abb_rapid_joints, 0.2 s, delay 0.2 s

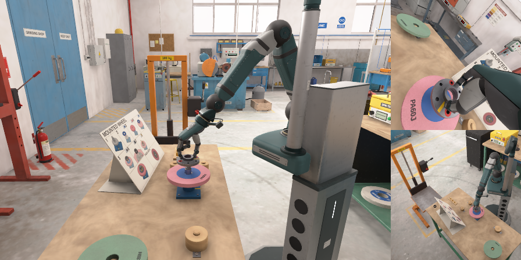R joints -72 17 126 0 0, 201 475 166, 0 1 -100, 31 95 1, 23, tips 15 22 124, 16 74 125, 6 45 63. Torso joints 656. Base. Camera -600 920 572, 82 -49 -31, -51 -86 0
MoveAbsJ [-71.7,17.0,125.8,-0.3,-0.1], vmax, fine, tool0;
g_MoveTo 22.7;
Set_thumb [15.0,21.5,124.3];
Set_index [15.6,74.0,125.4];
Set_middle [6.3,44.5,63.2];
Set_torso [656.4];
Set_base [0.0,0.0,0.0];

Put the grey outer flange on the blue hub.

MoveAbsJ [-71.7,17.4,125.5,0.0,-0.1], vmax, fine, tool0;
g_MoveTo 7.7;
Set_thumb [17.0,45.9,117.9];
Set_index [18.2,49.9,119.1];
Set_middle [6.3,44.6,63.1];
Set_base [0.1,0.0,0.0];
